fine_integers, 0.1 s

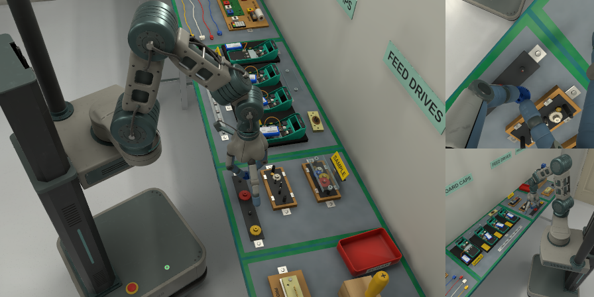R 302 -336 68, 3 -2 -100, 92 -39 3, 8, tips 0 -14 158, 115 0 146, 0 12 158, -115 0 146. Base. Camera -207 -929 1021, 39 55 -74, 82 -57 1
30213,-33551,6757,25966,17140,212,750,0,-1420,15756,11489,0,14555,0,1230,15766,-11475,0,14551,0,0,0

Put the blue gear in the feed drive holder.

33491,-35815,6947,25410,18245,130,0,0,-1116,15627,11089,0,14855,0,733,15543,-11075,0,14851,-2,0,3
